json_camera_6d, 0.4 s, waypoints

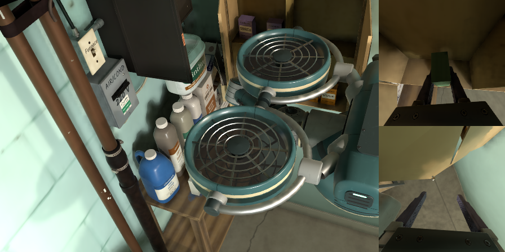R 595 -51 1214, 2 63 78, 80 -48 36, 80. L 323 -168 1643, 33 -1 94, 94 10 -33, 30. Camera 2107, -17 -68 -71
{"right": {"position": [0.595, -0.051, 1.214], "rotation": [-0.601, -0.616, 0.509, 0.799, -0.479, 0.363], "gripper": 0.080}, "left": {"position": [0.323, -0.168, 1.643], "rotation": [0.095, -0.995, -0.041, 0.939, 0.103, -0.327], "gripper": 0.030}}

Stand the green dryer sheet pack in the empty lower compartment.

{"right": {"position": [0.595, -0.051, 1.214], "rotation": [-0.601, -0.616, 0.509, 0.799, -0.478, 0.365], "gripper": 0.080}, "left": {"position": [0.328, -0.173, 1.656], "rotation": [0.097, -0.994, -0.047, 0.940, 0.107, -0.323], "gripper": 0.000}}
